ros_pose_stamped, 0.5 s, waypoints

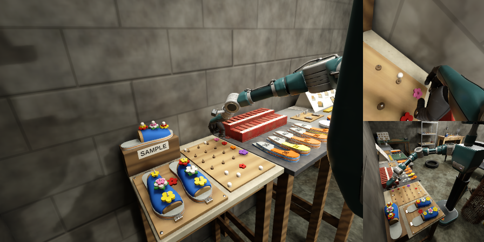R 721 -203 37, 0 -1 -100, 99 10 0, 21, tips 17 22 106, 17 72 108, 6 43 74, -10 41 65, -22 40 59. Base. Camera 39 289 419, 87 -38 -32, -42 -90 -10
pose: {position: {x: 0.7207, y: -0.2034, z: 0.0374}, orientation: {x: 0.670, y: 0.742, z: -0.003, w: 0.002}}
gripper: {position: 0.0206}
thumb: {thumb_x: 0.0168, thumb_y: 0.0220, thumb_z: 0.1063}
index: {index_x: 0.0168, index_y: 0.0717, index_z: 0.1077}
middle: {middle_x: 0.0063, middle_y: 0.0435, middle_z: 0.0740}
ring: {ring_x: -0.0103, ring_y: 0.0407, ring_z: 0.0654}
little: {little_x: -0.0215, little_y: 0.0395, little_z: 0.0591}
base: {forward: 0.0000, left: 0.0000, turn_left: 0.000}

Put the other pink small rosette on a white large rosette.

pose: {position: {x: 0.7212, y: -0.2022, z: 0.0151}, orientation: {x: 0.670, y: 0.743, z: -0.003, w: 0.002}}
thumb: {thumb_x: 0.0170, thumb_y: 0.0212, thumb_z: 0.1064}
index: {index_x: 0.0164, index_y: 0.0721, index_z: 0.1076}
middle: {middle_x: 0.0064, middle_y: 0.0435, middle_z: 0.0741}
ring: {ring_x: -0.0103, ring_y: 0.0408, ring_z: 0.0651}
little: {little_x: -0.0217, little_y: 0.0400, little_z: 0.0588}
base: {forward: 0.0000, left: -0.0001, turn_left: 0.000}
